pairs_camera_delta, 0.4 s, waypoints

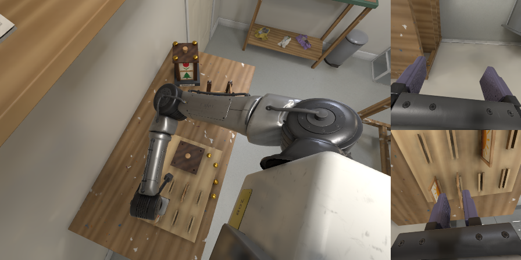R -147 290 628, 0 36 93, 95 30 -12, 24. L -346 638 365, 0 37 93, -46 82 -33, 94. Base. Head -62 68. Camera 862, 0 -37 -93

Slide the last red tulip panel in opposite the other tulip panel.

R: position x=-15 y=+57 z=+12 rotation rx=-0.2 ry=+0.5 rz=+1.5 | L: position x=+0 y=+0 z=+0 | base forward=+0 left=+0 turn_left=+0.0
